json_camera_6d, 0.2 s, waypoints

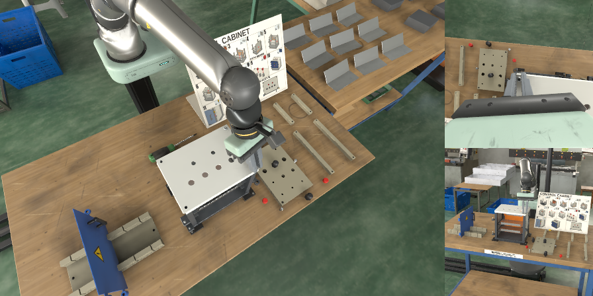R 85 43 559, 24 69 69, -74 59 -33, 10. Base. Camera 750, 2 -47 -88
{"arm": {"position": [0.085, 0.043, 0.559], "rotation": [0.631, 0.426, -0.648, -0.738, 0.588, -0.331], "gripper": 0.010}, "base": [0.000, 0.000, 0.000]}

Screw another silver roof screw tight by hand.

{"arm": {"position": [0.084, 0.044, 0.559], "rotation": [0.396, 0.568, -0.721, -0.907, 0.367, -0.210], "gripper": 0.000}, "base": [0.000, 0.000, 0.000]}
